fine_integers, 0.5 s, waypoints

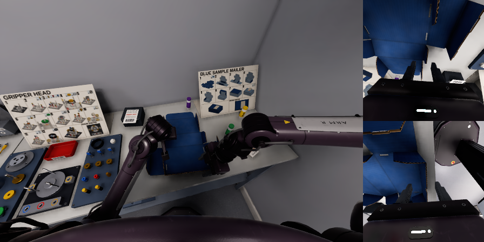R 328 -95 102, 1 38 -92, -99 -14 -7, 60. L 453 82 130, 40 6 -91, -14 99 0, 40. Base. Head 0 49. Camera 133 -1 625, 66 0 -75, 0 -100 0
32806,-9531,10222,-21385,18341,3542,6022,45271,8207,12970,-1865,27148,422,3976,0,0,0,8,8517

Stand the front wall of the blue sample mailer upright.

32812,-9481,10218,-21385,18343,3542,6022,49811,11459,13341,2634,23093,-1114,3976,14,0,2,-7,8503
